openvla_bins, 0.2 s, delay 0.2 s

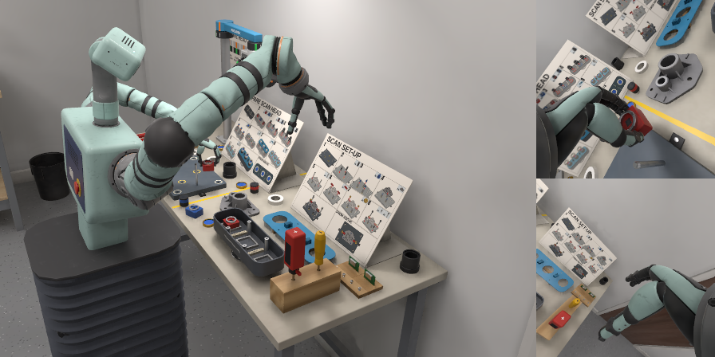R 93 -119 1162, -1 89 46, 87 -22 45, 81, tips 13 -10 103, 18 89 104, 3 90 105. L -222 -57 1910, -2 89 45, -99 5 -14, 36, tips 13 -13 105, 18 -61 105, 4 -62 105. Base. Camera 1746, 1 -89 -46

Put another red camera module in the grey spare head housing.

128 128 128 128 128 128 255 128 128 128 128 128 128 128 128 128 128 130 128 128 114 120 68 128 128 128 128 128 128 128 128 128 128 128 128
